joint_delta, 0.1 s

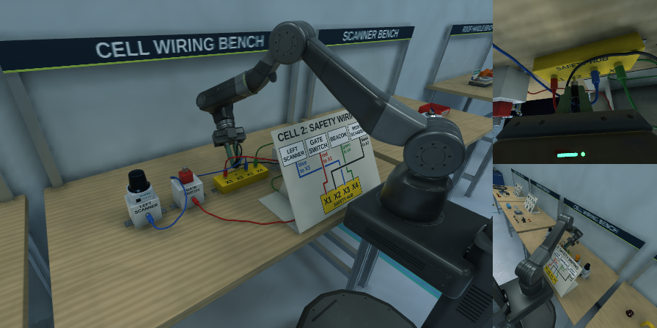R joints -24 68 49 26 100 32, 540 250 84, -69 16 -71, -23 -97 0, 13. Torso joints 544. Base. Camera -136 704 553, 69 -51 -51, -59 -81 2

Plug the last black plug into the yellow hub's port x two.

R501507493499500499487 B500500500
